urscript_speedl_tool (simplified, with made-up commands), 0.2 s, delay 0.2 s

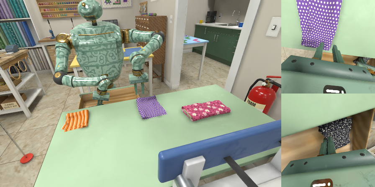R -337 593 826, -32 94 -7, -92 -33 -23, 3. L -29 443 759, 1 100 -6, -98 0 -18, 30. Base. Camera 1338, -3 51 86, 100 5 0

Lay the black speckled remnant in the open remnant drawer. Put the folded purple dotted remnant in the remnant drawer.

right: speedl(in_tool([0.002, -0.020, 0.015, -0.06, 0.01, 0.00]), a=5)
right: rq_move(245)
left: speedl(in_tool([0.000, 0.000, 0.000, 0.00, 0.00, 0.00]), a=5)
left: rq_move(186)
set_base([0.000, 0.000, 0.00])
